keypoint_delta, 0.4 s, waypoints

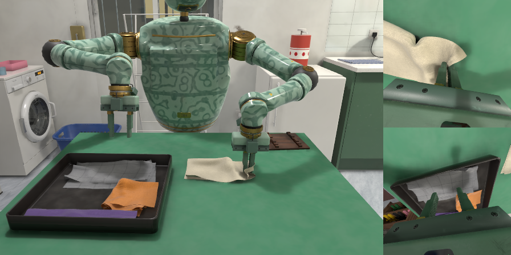R -230 352 877, -3 97 -23, 100 1 -7, 46. L 179 466 846, -1 100 0, 100 1 -2, 6. Base. Camera 479, 0 36 93, 100 1 0

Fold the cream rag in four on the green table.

R500501499499500501499499501 L496504500493499501505499501 B500500500
